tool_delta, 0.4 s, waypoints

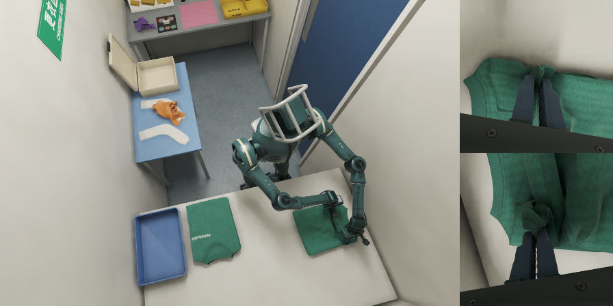R 596 1453 258, 40 91 -7, -89 37 -27, 4. L 645 1455 66, 8 93 -36, -98 -1 -22, 8. Base. Camera 1505, -3 92 40, 100 3 0

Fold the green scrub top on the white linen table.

R498492509500500500496 L496489506500500500498 B500500500
